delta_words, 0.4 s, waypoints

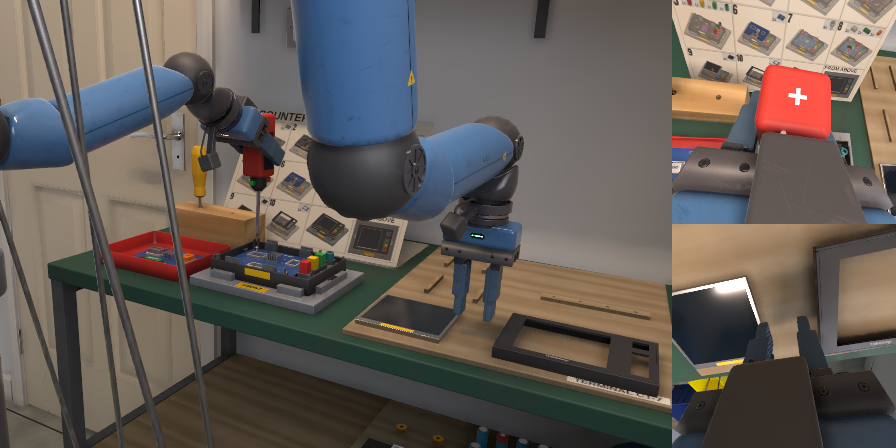R 205 309 776, 0 100 0, 89 0 -46, 30. L -119 149 1054, 42 56 71, 85 1 -52, 46. Base. Camera 357, 1 25 97, 100 -4 0

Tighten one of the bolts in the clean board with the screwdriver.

R near 1 tipaway 0 L left 1 down 7 near 1 tipaway 0 close 10 B500500500
